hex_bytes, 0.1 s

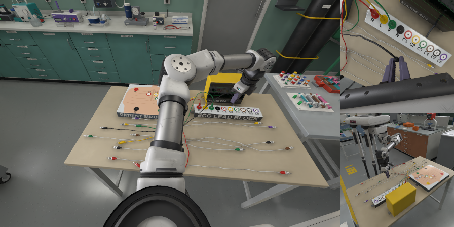R 321 464 518, -9 99 12, 78 0 62, 11. Base. Camera 1467, 0 74 68, 100 0 0

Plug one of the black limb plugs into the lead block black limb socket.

8A08298B87A891E8CEFF8800800800
